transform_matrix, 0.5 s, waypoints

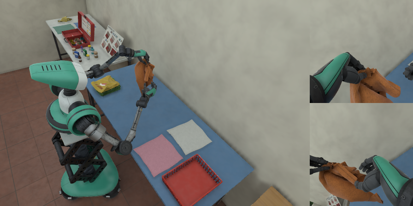R 596 -48 399, 31 95 0, 95 -31 0, 40, tips 15 19 125, 21 74 126, 4 74 125, -12 74 122, -28 77 109. L 641 65 520, 48 -11 -87, -84 22 -49, 2, tips 16 -36 125, 22 -53 127, 3 -52 127, -12 -48 122, -28 -49 109. Base. Camera -109 -1048 1395, 44 56 -70, 83 -56 7
right matrix: 0.001 0.952 0.305 0.596 0.001 -0.305 0.952 -0.048 1.000 -0.001 -0.001 0.399; gripper: 0.040; thumb: 0.015 0.019 0.125; index: 0.021 0.074 0.126; middle: 0.004 0.074 0.125; ring: -0.012 0.074 0.122; little: -0.028 0.077 0.109
left matrix: -0.248 -0.841 0.481 0.641 -0.969 0.220 -0.115 0.065 -0.009 -0.494 -0.869 0.520; gripper: 0.002; thumb: 0.016 -0.036 0.125; index: 0.022 -0.053 0.127; middle: 0.003 -0.052 0.127; ring: -0.012 -0.048 0.122; little: -0.028 -0.049 0.109
base: 0.000 0.000 0.000

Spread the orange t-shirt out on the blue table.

right matrix: 0.003 0.979 0.202 0.608 0.006 -0.202 0.979 -0.023 1.000 -0.002 -0.006 0.400; gripper: 0.037; thumb: 0.015 0.020 0.125; index: 0.021 0.073 0.126; middle: 0.004 0.073 0.125; little: -0.027 0.076 0.109
left gripper: 0.000; thumb: 0.021 -0.078 0.102; index: 0.018 -0.027 0.114; middle: 0.005 -0.039 0.119; ring: -0.012 -0.047 0.121; little: -0.028 -0.050 0.109
